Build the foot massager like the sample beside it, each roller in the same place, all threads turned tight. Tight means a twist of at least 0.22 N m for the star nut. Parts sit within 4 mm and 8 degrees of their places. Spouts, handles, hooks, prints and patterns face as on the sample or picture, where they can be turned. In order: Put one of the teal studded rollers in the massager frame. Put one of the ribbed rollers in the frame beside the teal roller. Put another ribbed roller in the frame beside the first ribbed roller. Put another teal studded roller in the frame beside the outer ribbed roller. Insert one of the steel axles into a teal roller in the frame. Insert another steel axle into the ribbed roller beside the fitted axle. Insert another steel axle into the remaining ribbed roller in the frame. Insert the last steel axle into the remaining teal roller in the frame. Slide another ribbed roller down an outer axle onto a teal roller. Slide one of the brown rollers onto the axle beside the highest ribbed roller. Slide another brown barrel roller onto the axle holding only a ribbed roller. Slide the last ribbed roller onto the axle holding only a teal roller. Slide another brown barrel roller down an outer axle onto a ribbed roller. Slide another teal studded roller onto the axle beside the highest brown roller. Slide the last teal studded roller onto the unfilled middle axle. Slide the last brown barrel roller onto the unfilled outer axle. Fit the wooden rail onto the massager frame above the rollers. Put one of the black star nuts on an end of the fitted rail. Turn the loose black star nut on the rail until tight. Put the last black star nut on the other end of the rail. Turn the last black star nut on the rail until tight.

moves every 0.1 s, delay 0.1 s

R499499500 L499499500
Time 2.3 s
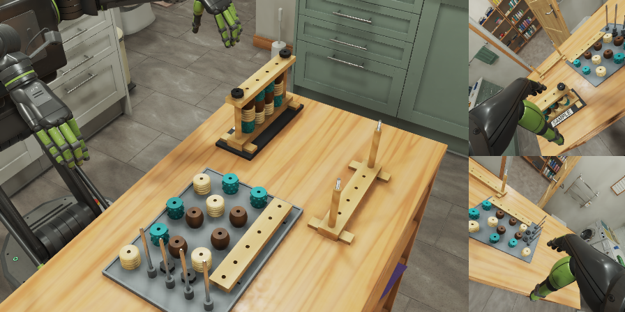C541 R415662444499600500577501436096t515488623i521606624m504606625r487607622l472604602e333654448 L485658548500600500423500564096t515512623i521394624m504394625r487393622l472396602e454656623

hold
Li501500500r500511501l500502501
Li502500500m501500500r500542494l502524507
Li502500500m502500500r502563467l506554496
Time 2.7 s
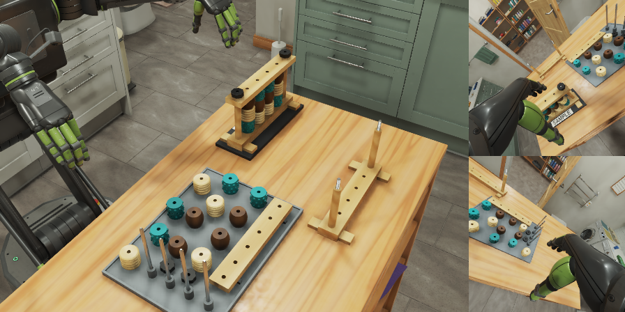C541 R415662444499600500577501436096t515488623i521606624m504606625r487607622l472604602e333654448 L485658548500600500423500564096t515512623i522395624m504394625r487401622l472398603e454656623

Lr503550448l507561468
Ll505538455
Ll501511465
Ll500500486
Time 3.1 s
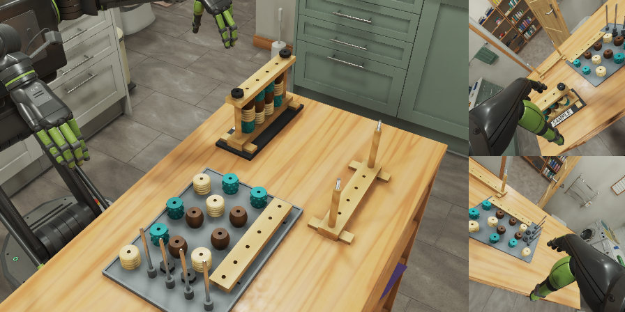C541 R415662444499600500577501436096t515488623i521606624m504606625r487607622l472604602e333654448 L485658548500600500423500564096t515512623i523394624m506394625r490460571l479462566e454656623

Lr500500498l501500496
R498496501 L498496500r500499496l501499497
R498489501e501491500 L498488500r500500498l501500498e500491499
R498480500e500482500 L498480501r500500498l500499499e500481499
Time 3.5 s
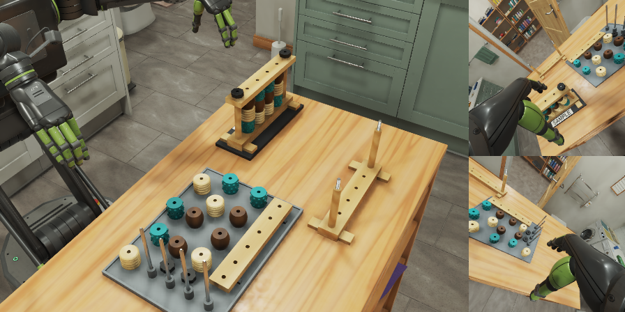C541 R415661444499600500577501436096t515488623i521606624m504606625r487607622l472604602e333654448 L485657548500600500423500564096t515512623i523394624m506394625r490460568l479462561e454656623

R499475500e500477500 L499475501r500500498l500499499e500477499
R498478500e500478500 L499478500e500478499
R499482500e500482500 L498482500e500481500
R498490500e500490500 L498489500e500489501
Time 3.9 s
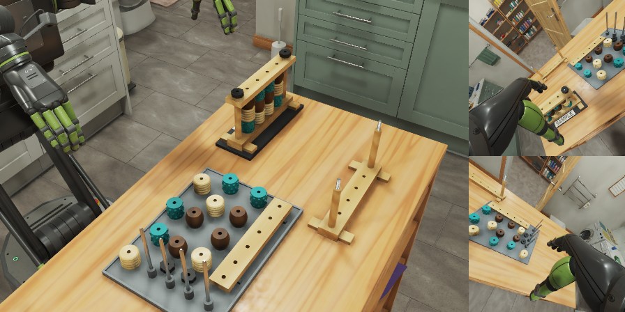C541 R415651444499600500577501436096t515488623i521606624m504606625r487607622l472604602e333645448 L485647548500600500423500564096t515512623i523394624m506394625r490460566l479461560e454647623

Le500496500
hold
hold
hold
B503502495
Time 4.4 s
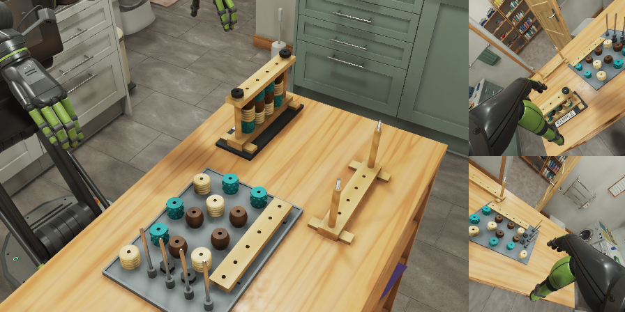C541 R415650444499600500577501436096t515488623i521606624m504606625r487607622l472604602e333642448 L485646548500600500423500564096t515512623i523394624m506394625r490460566l479461560e454644623

B510507484
B519514469
B528519454
B535524443
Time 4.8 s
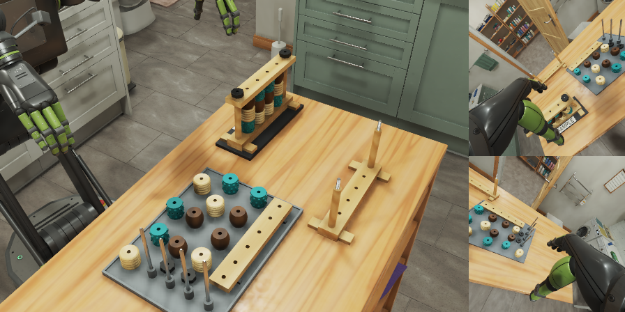C541 R412649438499600500573500431096t515488623i521606624m504606625r487607622l472604602e332642448 L488645538501600499428501569096t515512623i523394624m506394625r490460566l479461560e461644617

B541527434
L501500500 B545529429
B547530426
B546529426
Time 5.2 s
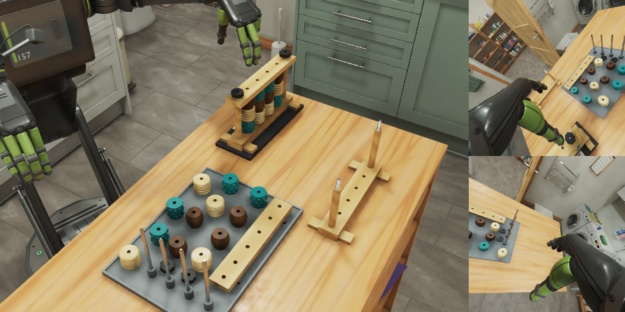C541 R407650422499600500558501418096t515488623i521606624m504606625r487607622l472604602e329642447 L502646504500600500443500582096t515512623i523394624m506394625r490460566l479461560e487644589

B543527430
B538525438
B531521449
B524516461
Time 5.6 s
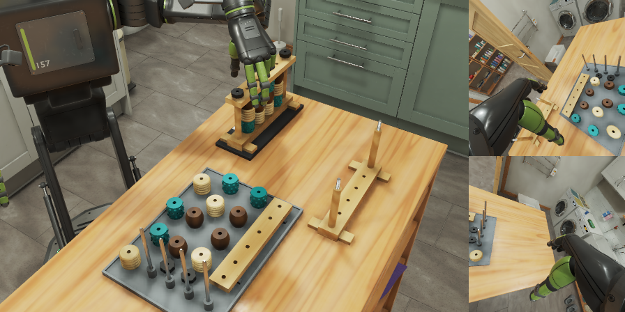C541 R397650406499600501540501408096t515488623i521606624m504606625r487607622l472604602e325642447 L506646468500600500460500592096t515512623i523394624m506394625r490460566l479461560e509644553

B515510475
B506505489
hold
hold
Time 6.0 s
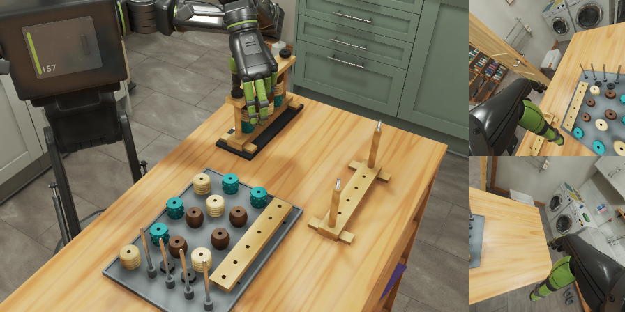C541 R393650402499600501534501406096t515488623i521606624m504606625r487607622l472604602e323642448 L506646457500600500466500594096t515512623i523394624m506394625r490460566l479461560e516644538

hold
hold
hold
hold
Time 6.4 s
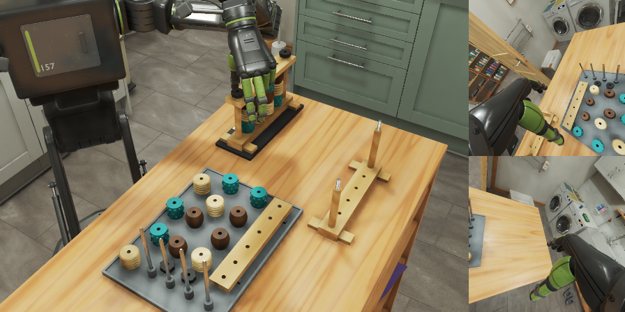C541 R392650403499600501534501406096t515488623i521606624m504606625r487607622l472604602e323642448 L505646458500600500466500594096t515512623i523394624m506394625r490460566l479461560e516644539

hold
hold
hold
hold
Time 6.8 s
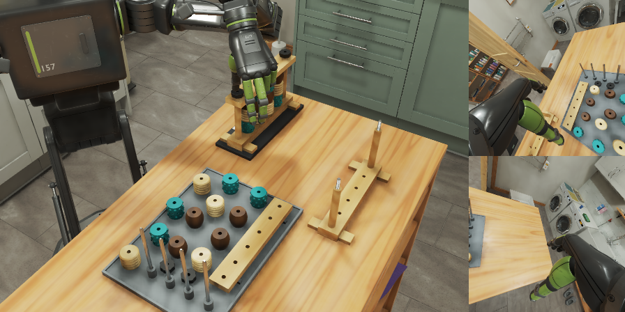C541 R393650403499600501535501406096t515488623i521606624m504606625r487607622l472604602e323642448 L505646458500600500466500594096t515512623i523394624m506394625r490460566l479461560e516644539

L498500500
L497503499501499499500
L494507499502498498500e499496498
L491511500503496496500e500494501
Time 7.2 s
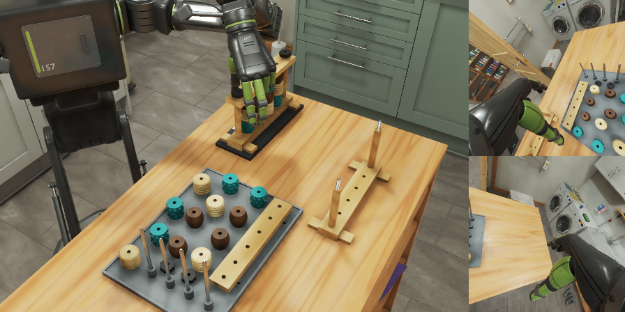C541 R393650402499600501534501406096t515488623i521606624m504606625r487607622l472604602e323642448 L504648457501600501465499594096t515512623i523394624m506394625r490460566l479461560e516644538

L489514501503495495500e499494498
L488518501503494494500e499495498
L487523502504494494500e499494498
L488528504504493493500e500492501
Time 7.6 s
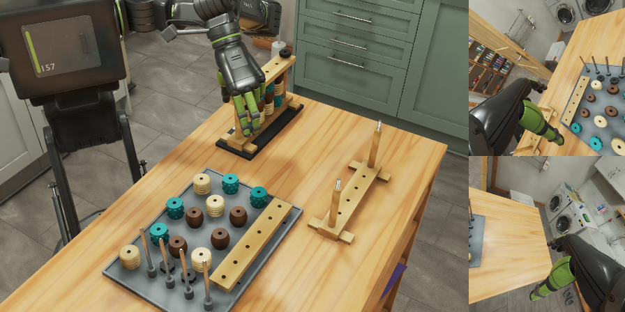C541 R393650403499600501535501406096t515488623i521606624m504606625r487607622l472604602e323642448 L501655458508600506458498591096t515512623i523394624m506394625r490460566l479461560e516642538

L489530507504493493500e500491502
L490532511504493492500e499489501
L491534514504493493500e499490501
L493535516503493493500e499490501
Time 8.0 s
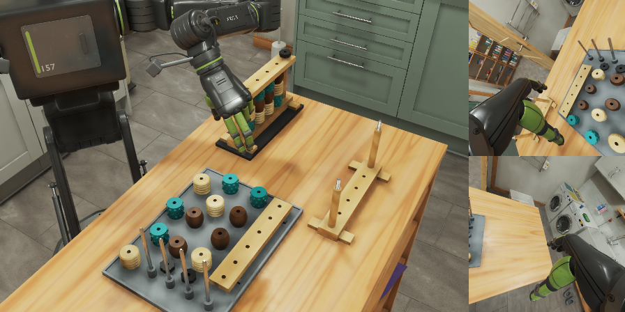C541 R392650403499600501534501406096t515488623i521606624m504606625r487607622l472604602e323642448 L497670462519597514447498585096t515512623i523394624m506394625r490460566l479461560e515637539

L495535519503493494500e499492501
L497533521503494494500e500492503
L498531522502494495500e500493503
L499527523502495496500e499493502
